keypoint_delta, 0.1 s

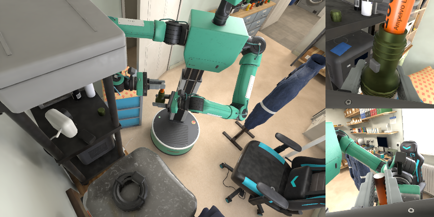R 77 597 563, 100 0 7, 7 -2 -100, 17. L 60 723 566, -92 28 26, 28 2 96, 48. Camera 2021, 11 81 58, 99 -13 0

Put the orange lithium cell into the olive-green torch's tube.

R500502500501500483499501517 L500500500497499491503500509
